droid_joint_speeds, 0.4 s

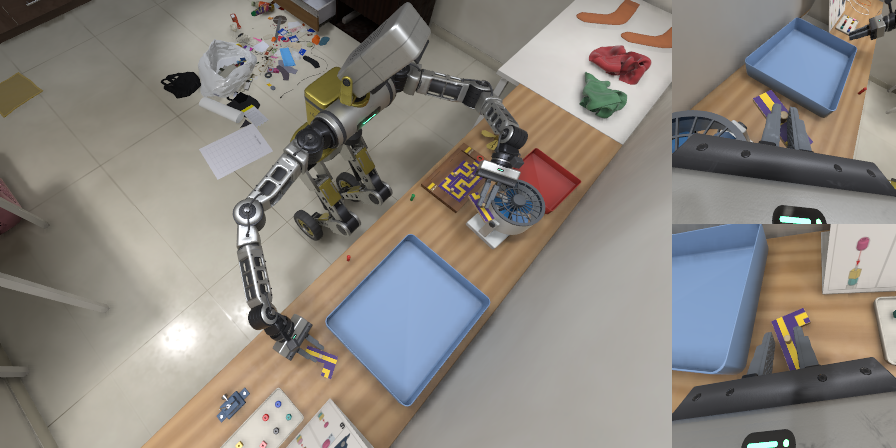R joints 81 84 -87 54 -46 52 -60, 496 -641 62, 75 17 -64, 22 -97 0, 28. L joints 86 32 -66 81 -76 58 -25, 574 19 202, 30 -78 -55, -94 -35 -1, 11. Torso joints 246. Base. Camera 567 -647 1090, -28 30 -91, 72 69 1

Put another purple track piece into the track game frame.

[0.00, 0.00, 0.00, 0.00, 0.00, 0.00, 0.00, 0.75, -0.22, 0.42, 0.30, 0.32, 0.59, 0.53, -0.70, 1.00, 0.000, 0.000, 0.000, 0.000]
